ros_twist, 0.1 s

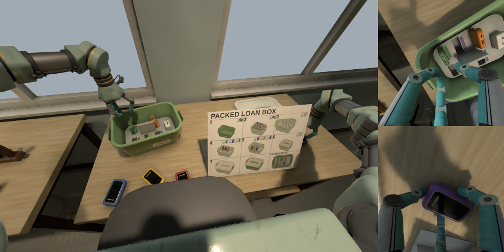R 451 -674 817, 0 0 -100, -99 15 0, 69, tips 0 -41 147, 39 22 146, -36 21 147. L 582 230 985, 0 1 -100, 22 -98 -1, 23, tips 0 39 146, 9 -5 147, -9 -5 147. Base. Head -9 49. Camera 104 -14 1392, 65 -10 -76, -15 -99 0

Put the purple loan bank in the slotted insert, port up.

right_twist: {linear: {x: 0.000, y: 0.000, z: 0.000}, angular: {x: 0.00, y: 0.00, z: 0.00}}
right_gripper: {position: 0.037}
right_thumb: {thumb_x: 0.000, thumb_y: 0.073, thumb_z: -0.020}
right_index: {index_x: -0.089, index_y: -0.049, index_z: -0.030}
right_middle: {middle_x: 0.093, middle_y: -0.051, middle_z: -0.030}
left_twist: {linear: {x: 0.000, y: 0.000, z: 0.000}, angular: {x: 0.00, y: 0.00, z: 0.00}}
left_gripper: {position: 0.023}
left_thumb: {thumb_x: 0.000, thumb_y: 0.000, thumb_z: 0.000}
left_index: {index_x: 0.000, index_y: 0.000, index_z: 0.000}
left_middle: {middle_x: 0.000, middle_y: 0.000, middle_z: 0.000}
cmd_vel: {linear: {x: 0.000, y: 0.000}, angular: {z: 0.00}}
head: {pan: 0.00, tilt: 0.00}
